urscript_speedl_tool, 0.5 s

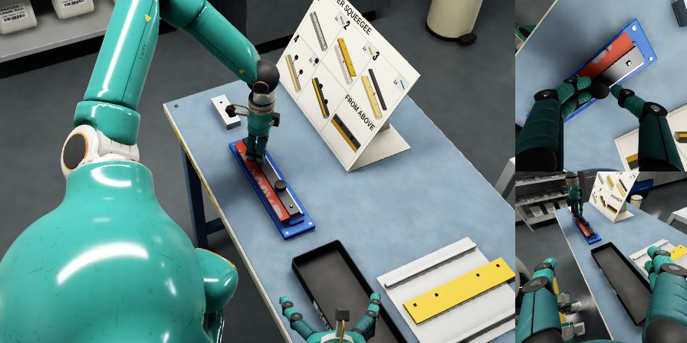R 125 877 434, 4 45 89, 100 -2 -4, 126, tips 0 -75 146, 12 74 147, -12 74 147. L 12 1047 926, -1 100 0, 29 0 96, 28, tips 0 23 146, 12 -22 147, -12 -22 147. Base. Camera 1120, 0 77 63, 100 -1 0

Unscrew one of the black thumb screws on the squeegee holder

speedl(in_tool([0.000, 0.000, 0.000, 0.00, 0.00, 0.00]), a=5) # right
rq_move(0) # right
set_thumb([0.000, 0.000, 0.000]) # right
set_index([0.000, 0.000, 0.000]) # right
set_middle([0.000, 0.000, 0.000]) # right
speedl(in_tool([-0.001, -0.004, 0.001, -0.01, 0.00, 2.14]), a=5) # left
rq_move(198) # left
set_thumb([0.000, 0.000, 0.000]) # left
set_index([0.000, 0.000, 0.000]) # left
set_middle([0.000, 0.000, 0.000]) # left
set_base([0.000, 0.000, 0.000])
